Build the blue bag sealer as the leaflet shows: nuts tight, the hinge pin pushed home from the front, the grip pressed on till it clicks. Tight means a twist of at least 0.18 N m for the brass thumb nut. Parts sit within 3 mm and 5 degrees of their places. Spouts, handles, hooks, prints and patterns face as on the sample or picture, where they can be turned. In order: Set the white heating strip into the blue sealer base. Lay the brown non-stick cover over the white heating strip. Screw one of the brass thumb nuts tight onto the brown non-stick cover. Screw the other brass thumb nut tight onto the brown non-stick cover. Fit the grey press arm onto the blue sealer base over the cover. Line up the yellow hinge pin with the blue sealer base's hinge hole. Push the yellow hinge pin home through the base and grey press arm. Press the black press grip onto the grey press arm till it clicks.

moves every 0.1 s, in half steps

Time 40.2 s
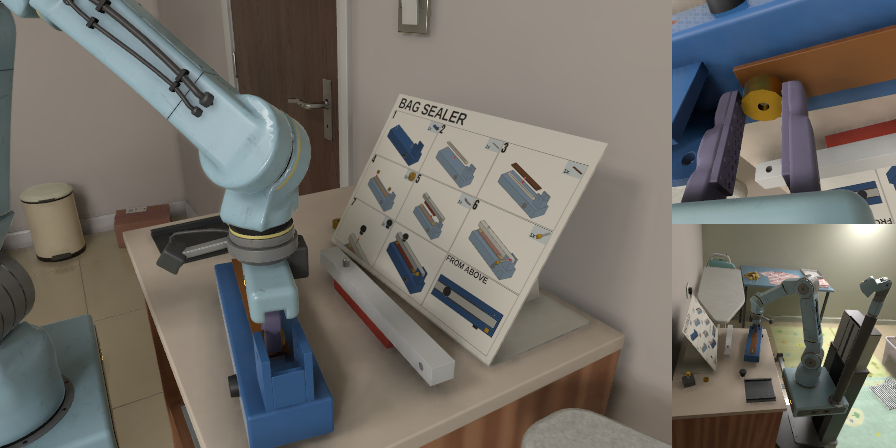C524 R478584366500600501486499599025e412488382

R512502497498604500500
R512502495496606502500e514504503
R513502493496608502500
R511502491498608500500
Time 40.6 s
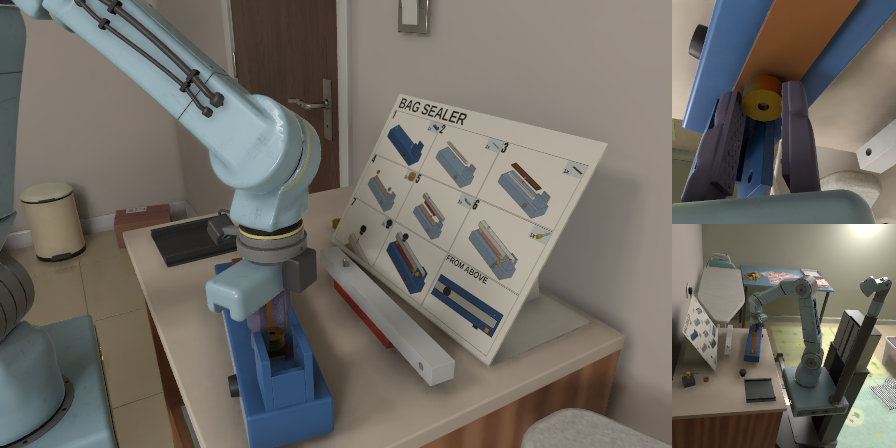C524 R480584365500600501560499580025e414488383

R509502489498608500500
R507502486496610502500
R505502486496610502500
R501502486498612502500
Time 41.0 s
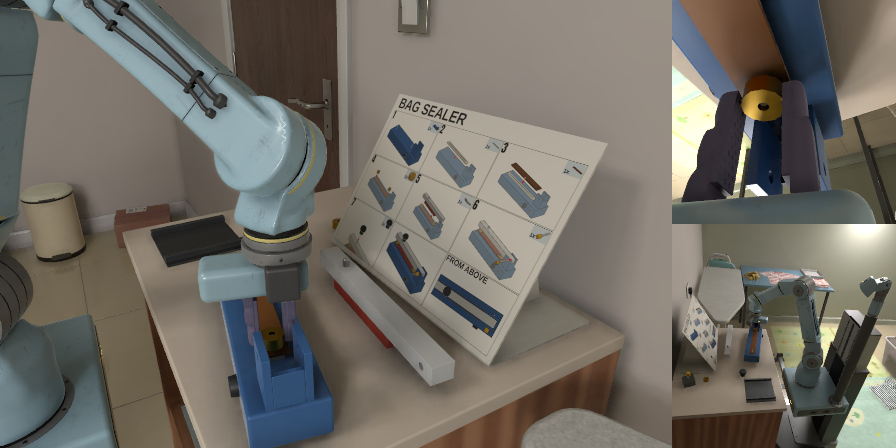C524 R482584363500600500599500510025e416489386

R499502486498612502500
R497502486498612502500
R493502487498612502500
R491502489498612502500
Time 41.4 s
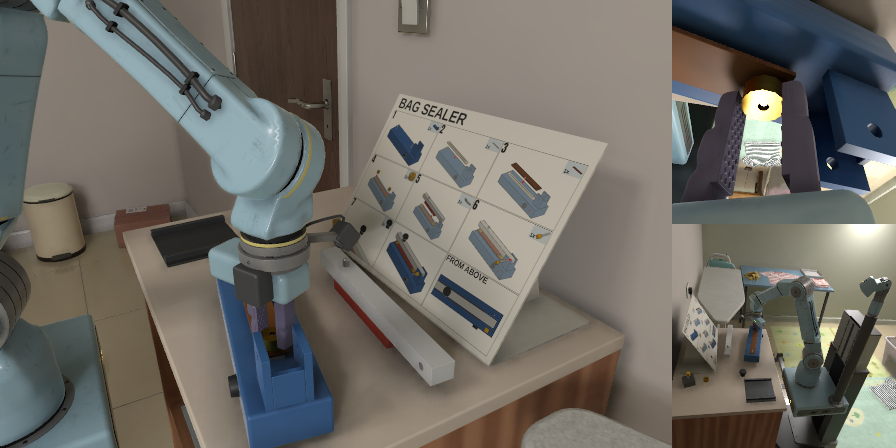C524 R481584361500600500574500433025e418490389

R489502491498612502500
R488502493498612502500
R488502495498612500500
R488502497498610500500
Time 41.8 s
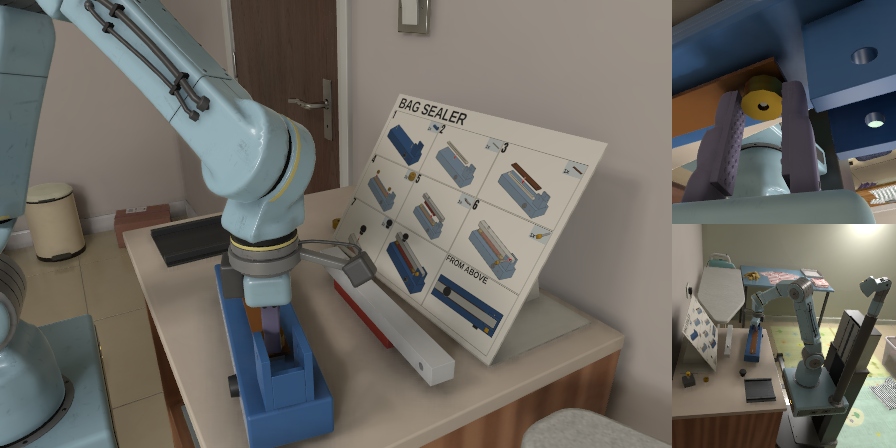C524 R479584360500600500500500400025e418490393

R490502499498574500500
R496502500498530500500
R498502500
hold
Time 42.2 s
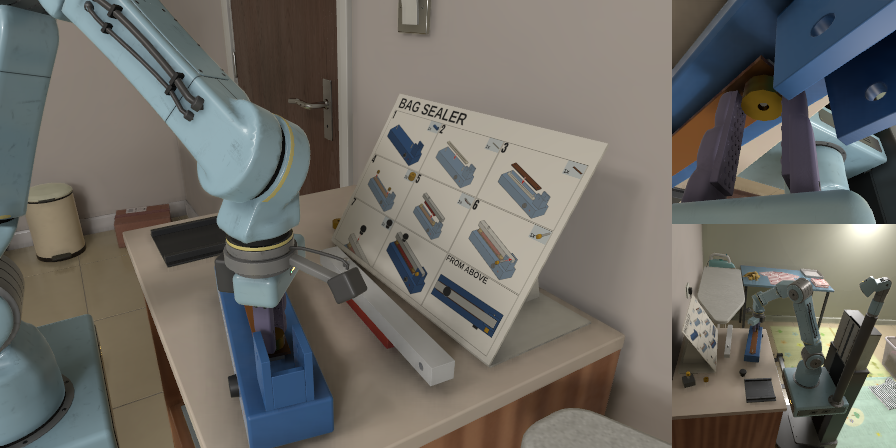C524 R478584360500600500477500403025e418490395

R498502500500500502510
R498502498500500502507
R498500496498498500500
R502498496498476500500
